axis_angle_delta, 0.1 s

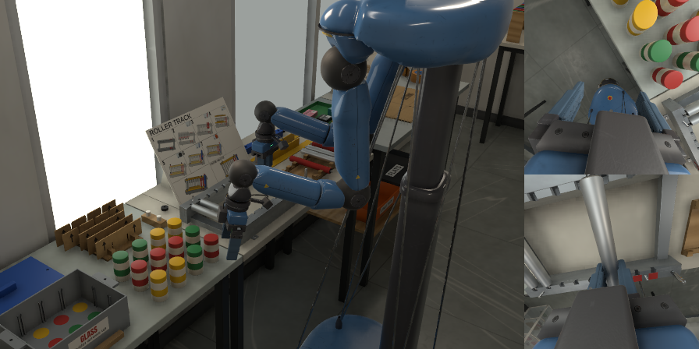R 443 -66 129, 0 -1 -100, -12 -99 1, 24. L 302 401 148, 13 11 -99, 64 -77 0, 94. Base. Camera -411 1544 1081, 42 -78 -47, -88 -48 2

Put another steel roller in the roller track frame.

right position: 1.1 6.5 -0.6; rotation: 0.89 -0.45 0.00 0.4; gripper: 0.0
left position: 0.0 0.0 0.0
base: 0.0 0.0 0.0
